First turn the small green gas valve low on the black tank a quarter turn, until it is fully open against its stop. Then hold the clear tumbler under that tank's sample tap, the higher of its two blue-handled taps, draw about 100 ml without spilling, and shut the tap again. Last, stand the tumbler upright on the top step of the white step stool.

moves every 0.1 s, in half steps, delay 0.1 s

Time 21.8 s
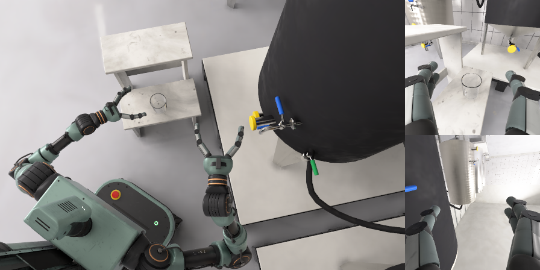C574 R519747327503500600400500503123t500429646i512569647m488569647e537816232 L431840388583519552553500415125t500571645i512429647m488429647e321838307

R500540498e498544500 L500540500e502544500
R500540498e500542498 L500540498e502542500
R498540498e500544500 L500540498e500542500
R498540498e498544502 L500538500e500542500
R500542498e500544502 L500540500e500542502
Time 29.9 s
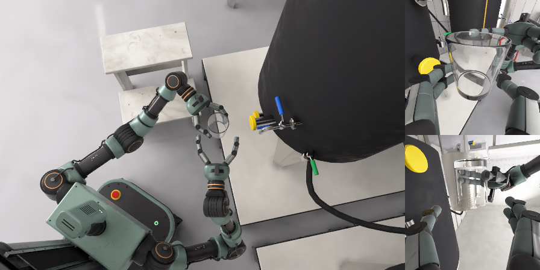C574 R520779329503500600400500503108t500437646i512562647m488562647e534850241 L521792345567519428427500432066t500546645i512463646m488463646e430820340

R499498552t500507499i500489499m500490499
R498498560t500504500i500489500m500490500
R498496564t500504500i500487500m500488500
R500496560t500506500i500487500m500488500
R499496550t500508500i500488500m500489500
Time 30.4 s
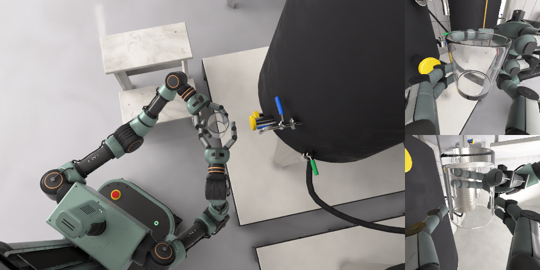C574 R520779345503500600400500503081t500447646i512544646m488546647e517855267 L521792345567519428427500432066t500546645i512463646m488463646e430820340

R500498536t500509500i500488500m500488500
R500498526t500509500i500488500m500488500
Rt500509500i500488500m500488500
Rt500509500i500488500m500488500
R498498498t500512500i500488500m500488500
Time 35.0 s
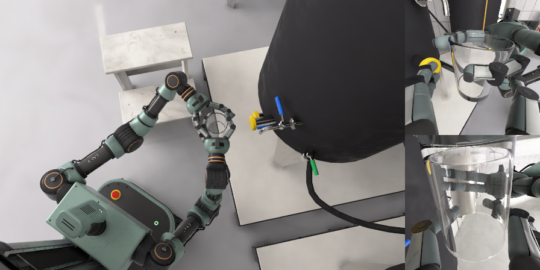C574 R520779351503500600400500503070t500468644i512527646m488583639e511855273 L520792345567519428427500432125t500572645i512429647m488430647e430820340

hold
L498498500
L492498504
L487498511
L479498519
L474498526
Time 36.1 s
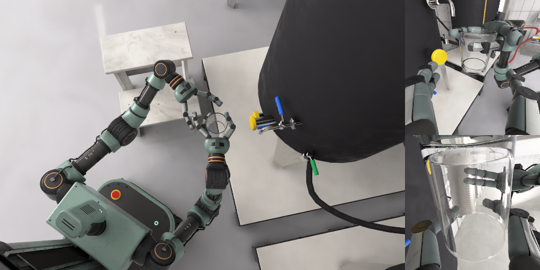C574 R520779351503500600400500503070t500468644i512527646m488583639e511855273 L506792361567519428427500432125t500572646i512429647m488430647e421819350

L438498564
L442498560
L445498556
L458498541
L472498528
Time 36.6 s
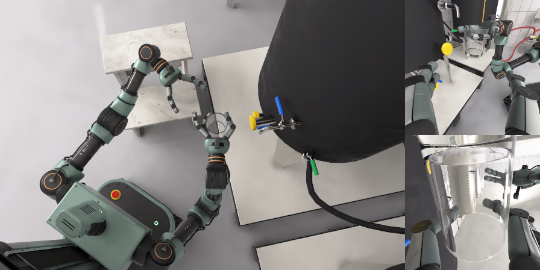C574 R520779351503500600400500503070t500468644i512527646m488583639e511855273 L491792376567519428427500432125t500572646i512429647m488430647e412813357

L485498513
hold
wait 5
L500498496
hold
L500498498
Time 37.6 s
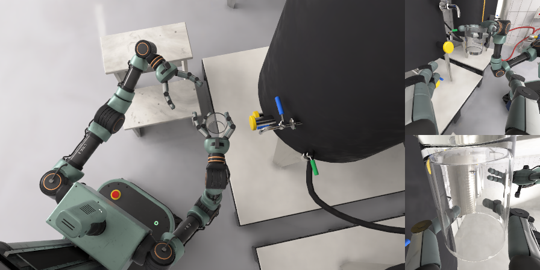C574 R520779351503500600400500503070t500468644i512527646m488583639e511855273 L490792378567519428427500432125t500572646i512429647m488430647e411812358

hold
Rm500496504
Rm500504499 L498498498
Rm500507497
Rm500510495
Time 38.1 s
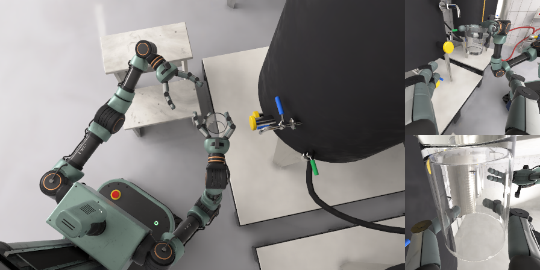C574 R520779351503500600400500503070t500468644i512527646m488584640e511855273 L490792378567519428427500432125t500572646i512429647m488430647e411812358

Rm500508496
Rm500507496
Rm500506496
Rm500506496
hold
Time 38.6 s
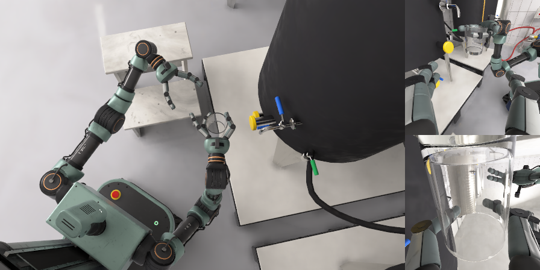C574 R520779351503500600400500503076t500469644i512527646m488596633e511855273 L490792378567519428427500432125t500572646i512429647m488430647e411812358

hold
hold
hold
R498496498
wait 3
R506496498500506502500
R516494493498514504500
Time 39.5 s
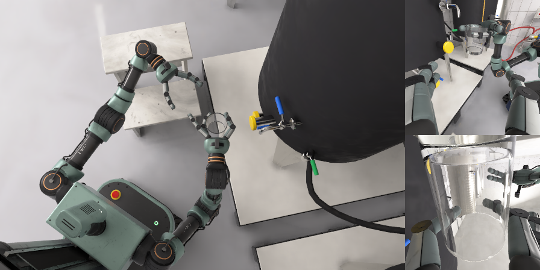C574 R521779351505500600400500505077t500469643i512527646m488600631e511855274 L490792378567519428427500432125t500572646i512429647m488430647e411812358

R525494488498522506500
R531492484499530508500
R535494484499534510500
R539494484501536510500
R541494481501536512500
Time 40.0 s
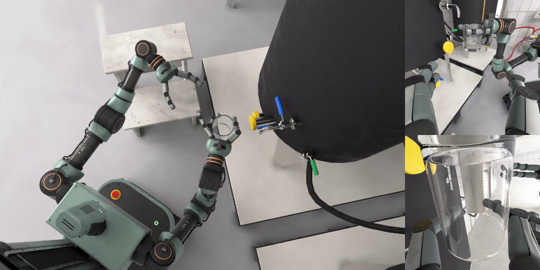C574 R530778347530502595405493530077t500469643i512527646m488600631e505855279 L490792378567519428427500432125t500572646i512429647m488430647e411812358

R539492482501536512500
R539492482503538510500
R539494482503538510500
R539494482505538510500
R539492484505538510500
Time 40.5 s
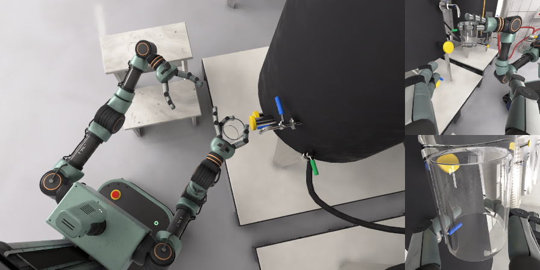C574 R541777342559504581421483559077t500469643i512527646m488600631e494852286 L490792378567519428427500432125t500572646i512429647m488430647e411812358

R539492484505536510500
R537492484507536510500
R537492484507536510500
R535492486509536509500
R535492486508536507500
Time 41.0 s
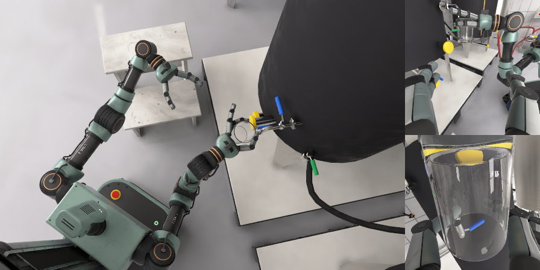C574 R552776338581506558446473579077t500469643i512527646m488600631e487848292 L490792378567519428427500432125t500572646i512429647m488430647e411812358

R535492488508536507500
R535490488510538507500
R533492488510538505500
R527494490512536503500
R525494490512536503500
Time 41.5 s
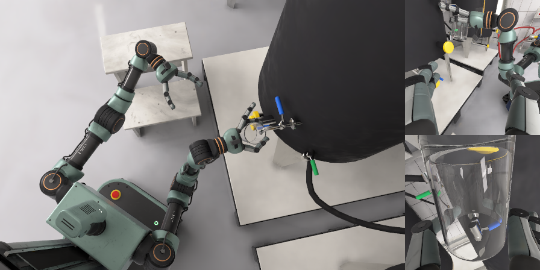C574 R562775334596507529476463590077t500469643i512527646m488600631e485844295 L490792378567519428427500432125t500572646i512429647m488430647e411812358

R520494493512534501500
R518494493512536499500
R514496495512536497500
R510496497514534497500
R508498498514534495500
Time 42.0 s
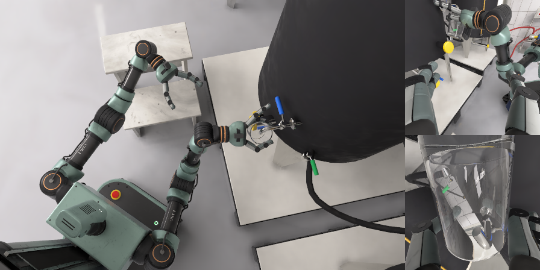C574 R566774333600504498504453588077t500469643i512527646m488600631e485838297 L490792378567519428427500432125t500572646i512429647m488430647e411812358

R508496498514534495500
R508496499512534493500
R508494499512534493500
R508496499511532491500
R506496500511528491500
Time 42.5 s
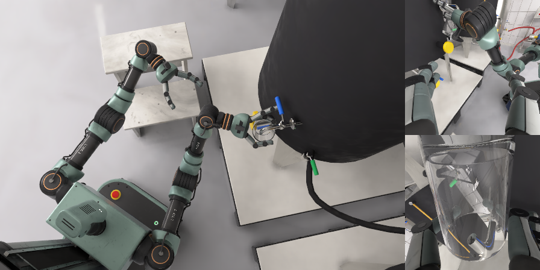C574 R568774332594499467527443578077t500469643i512527646m488600631e490830299 L490792378567519428427500432125t500572646i512429647m488430647e411812358

R504496500510522493500
R502494500506516496500
R500496498504508498500
hold
hold
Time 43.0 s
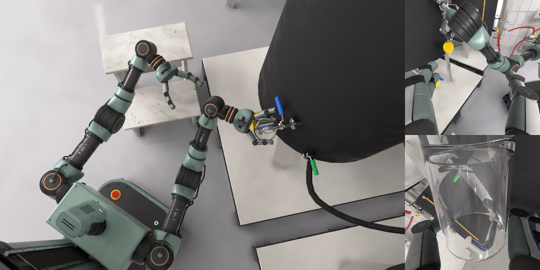C574 R569774332590497456533438571077t500469643i512527646m488600631e492824300 L490792378567519428427500432125t500572646i512429647m488430647e411812358

hold
R500496500502502498500
R500496500502506498500
R500496498504508496500
R500494498504506496500
R500496500504506496500
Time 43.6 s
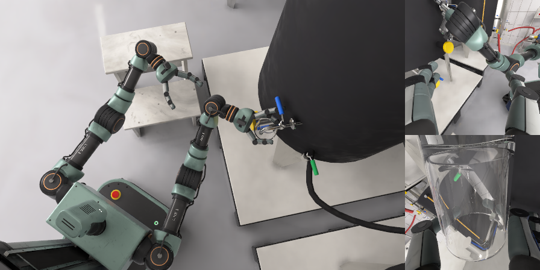C574 R569774332588496452535437569077t500469643i512527646m488600631e493822300 L490792378567519428427500432125t500572646i512429647m488430647e411812358

R500496500504506496500
R500496498504506496500
R498494498502506496500
R498494500502506496500
R500494500504506496500
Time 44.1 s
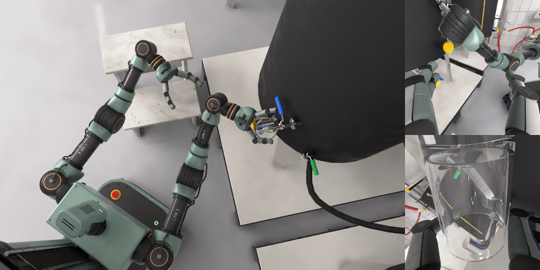C574 R569773332584493447536434566077t500469643i512527646m488600631e494818300 L490792378567519428427500432125t500572646i512429647m488430647e411812358

R500492498504506496500
R498494498504506496500
R498494498504506496500
R498494498504506494500
R498494498502504494500
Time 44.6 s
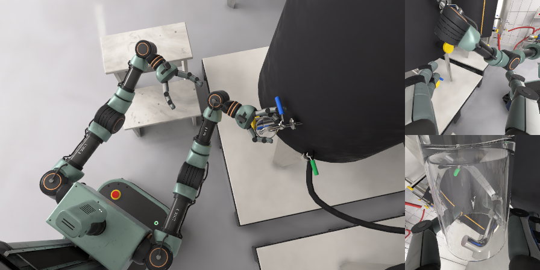C574 R569772333581491442537431563077t500469643i512527646m488600631e495813300 L490792378567519428427500432125t500572646i512429647m488430647e411812358

R498492498502504496500m500504497
hold
Rm500505496
Rm500508493
Rm500510490
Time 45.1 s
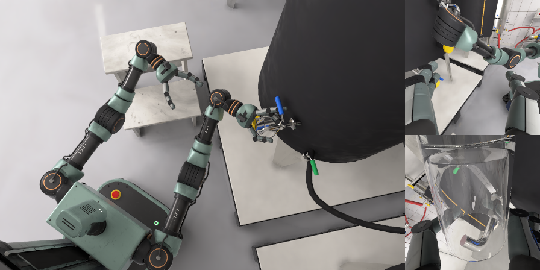C574 R569772333580489440537431562077t500469643i512527646m488601631e496812300 L490792378567519428427500432125t500572646i512429647m488430647e411812358

R496494496504500498500m500509491
R494490496
R490488495
R488486495
R486486495m500501499
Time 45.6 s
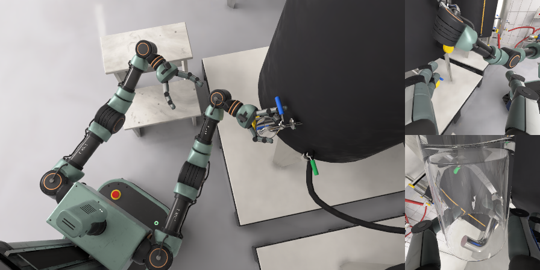C574 R569772332579489440538431562079t500469643i512527646m488604628e496812300 L490793378567519428427500432125t500572646i512429647m488430647e411812358

R486486495506494498500m500502498
R484486495508490498500
R482486495508486498500
R480486493508484498500
R480486493510484497500m500504496
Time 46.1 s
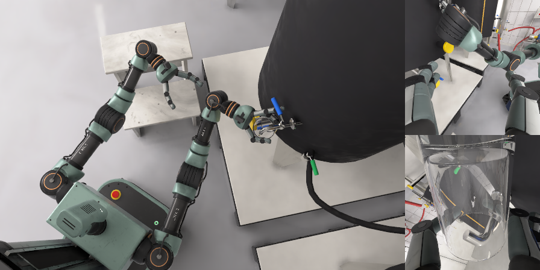C574 R566772332583491445535432564077t500469643i512527646m488601630e493819301 L490793378567519428427500432125t500572646i512429647m488430647e411812358

R478486493510484497500
R480486493510486497500
R484486495508488498500
R488486497508492496500
hold
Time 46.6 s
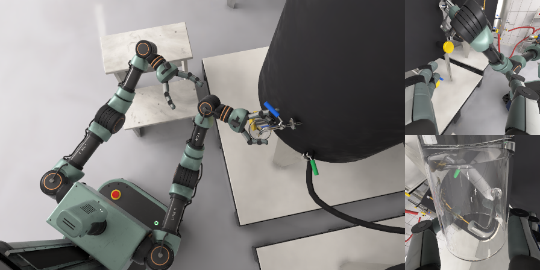C574 R564772331589495454530431566076t500469644i512527646m488598633e489825301 L490793378567519428427500432125t500572646i512429647m488430647e411812358

hold
hold
R492486497
hold
hold
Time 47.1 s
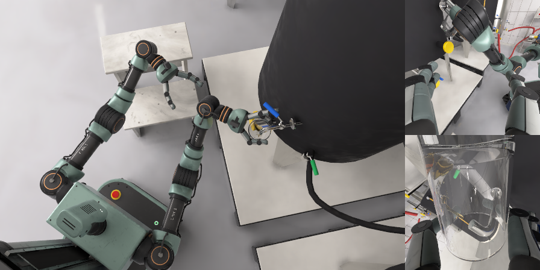C574 R563772331589495454530431566076t500469644i512527646m488597633e489825301 L490793378567519428427500432125t500572646i512429647m488430647e411812358

hold
hold
hold
hold
hold
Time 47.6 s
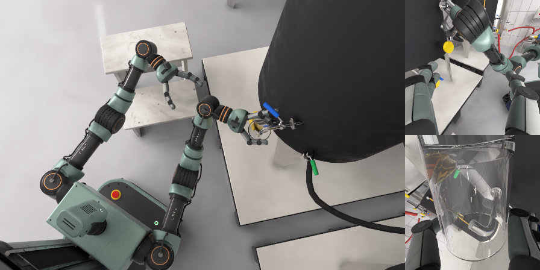C574 R563772331589494454530431566076t500469644i512527646m488597633e489825301 L490793378567519428427500432125t500572646i512429647m488430647e411812358

hold
hold
hold
hold
hold
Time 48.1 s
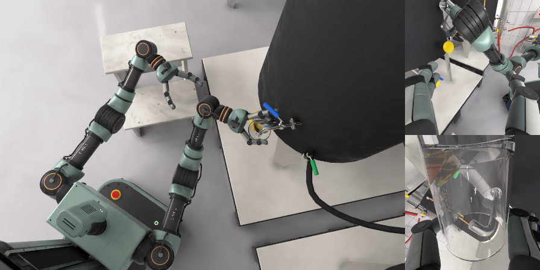C574 R563772331589494454530431566076t500469644i512527646m488597633e489825301 L490793378567519428427500432125t500572646i512429647m488430647e411812358

hold
hold
hold
hold
hold
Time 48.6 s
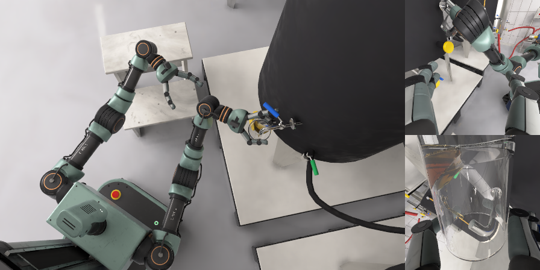C574 R563772331589494454530431566076t500469644i512527646m488597633e489825301 L490793378567519428427500432125t500572646i512429647m488430647e411812358

hold
hold
hold
hold
hold
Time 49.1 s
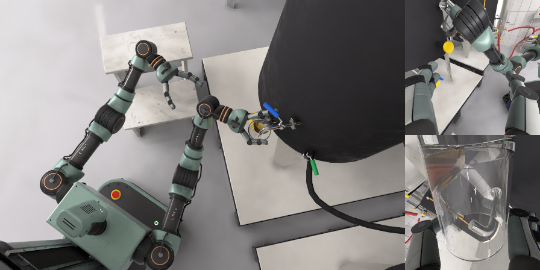C574 R563772331589494454530431566076t500469644i512527646m488597633e489825301 L490793378567519428427500432125t500572646i512429647m488430647e411812358

hold
hold
hold
hold
hold
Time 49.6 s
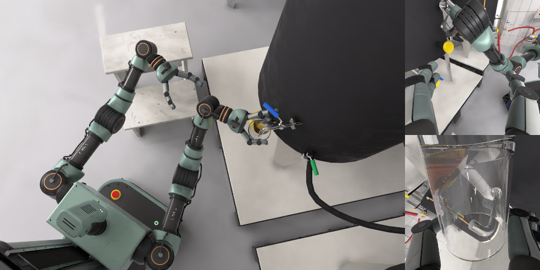C574 R563772331589494454530431566076t500469644i512527646m488597633e489825301 L490793378567519428427500432125t500572646i512429647m488430647e411812358

hold
hold
hold
hold
hold
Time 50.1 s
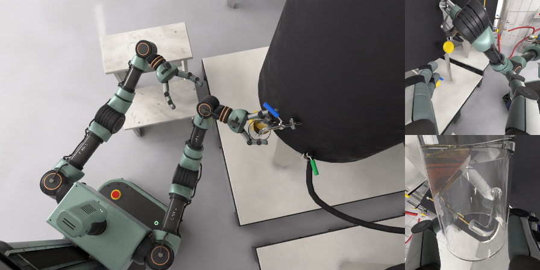C574 R563772331589494454530431566076t500469644i512527646m488597633e489825301 L490793378567519428427500432125t500572646i512429647m488430647e411812358

hold
hold
hold
hold
hold
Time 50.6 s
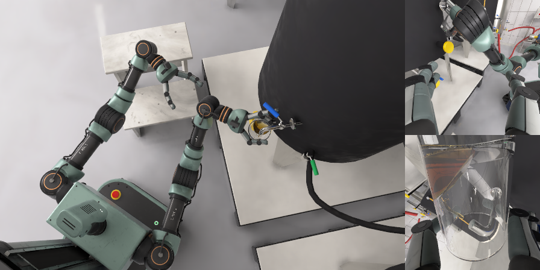C574 R563772331589494454530431566076t500469644i512527646m488597633e489825301 L490793378567519428427500432125t500572646i512429647m488430647e411812358

hold
R498496500
R502504500506496496500
R504508502504492498500m500507494
R506508502500486500500m500507493
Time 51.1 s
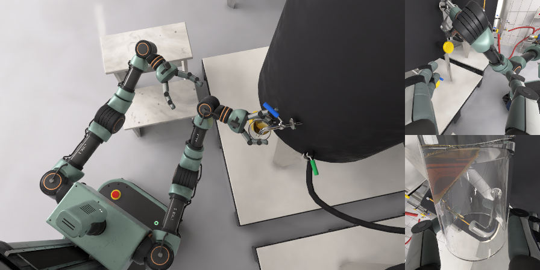C574 R564773331589494455528430565078t500469644i512527646m488602630e489827300 L490792378567519428427500432125t500572646i512429647m488430647e411812358

R508508501498476502500m500504496
R510506499498470502500m500501499
R510502497498468500500
R508500498496466500500m500499500
R506498496496464500500
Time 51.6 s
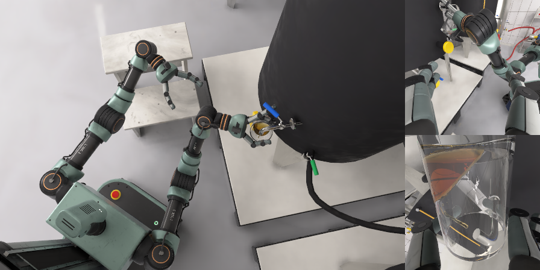C574 R567775332597494477513432572080t500470643i512527646m488606626e485838298 L490792378567519428427500432125t500572646i512429647m488430647e411812358

R504498496498464500500
R502498496498464498500
R498498496498464498500
R494498496498464498500
R490496497500464496500
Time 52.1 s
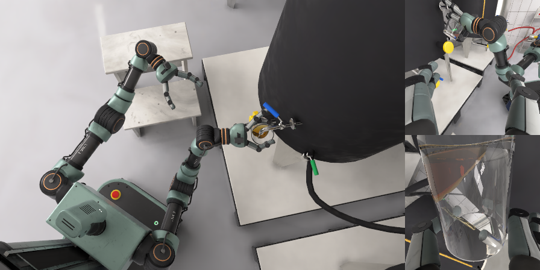C574 R567775332599493511487434574078t500469643i512527646m488603628e485848293 L490792378567519428427500432125t500572646i512429647m488430647e411812358

R490492497502466496500
R492486499504466496500
R496482498504470498500
R500482498504476500500
R504480498504482502500
